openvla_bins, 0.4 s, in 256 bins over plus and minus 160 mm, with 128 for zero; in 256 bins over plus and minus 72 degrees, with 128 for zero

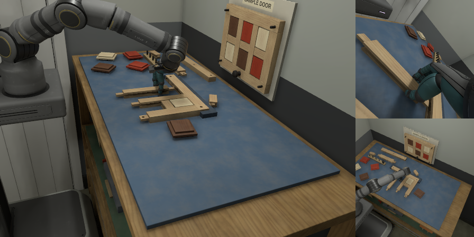R -70 -108 1100, -8 85 53, -38 -51 77, 17, tips 13 23 104, 18 52 105, 4 53 105. Base. Camera 482, 6 -87 -49

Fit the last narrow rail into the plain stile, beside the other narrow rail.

135 127 131 128 128 128 9 128 128 128 128 128 128 128 128 128 128 128 128
